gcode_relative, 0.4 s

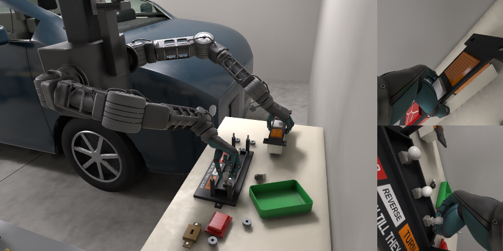R 571 -101 918, 15 -59 -79, 97 23 1, 16, tips 17 28 124, 23 59 125, 6 60 125, -10 43 56. L 707 279 924, 1 26 -96, -100 1 -1, 52, tips 15 -12 125, 24 -79 125, 6 -79 125, -11 -43 56. Base. Camera 770 -866 1517, -36 82 -45, 93 37 -6

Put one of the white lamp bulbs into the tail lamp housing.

T1 G91 G1 X-1.6 Y1.3 Z3.5 A0.0 B0.0 C0.0 S1.5
T2 G91 G1 X0.0 Y0.0 Z0.0 A0.0 B0.0 C0.0 S37.6
